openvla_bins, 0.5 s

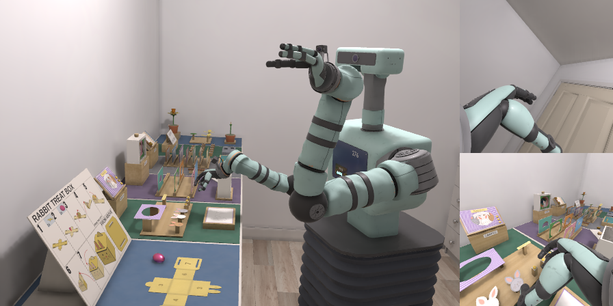R -131 138 1719, -65 75 -10, -37 -20 91, 35, tips 13 6 96, 13 70 94, 5 37 63. L 92 -184 837, -98 -9 -16, -17 7 98, 81, tips 13 10 103, 18 -89 104, 3 -89 105. Base. Camera 709, 4 -97 -26

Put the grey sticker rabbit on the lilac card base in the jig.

113 146 130 141 175 80 77 128 133 127 128 126 127 128 128 127 128 128 128 128 128 128 255 128 128 128 128 128 128 128 128 128 128 128 128
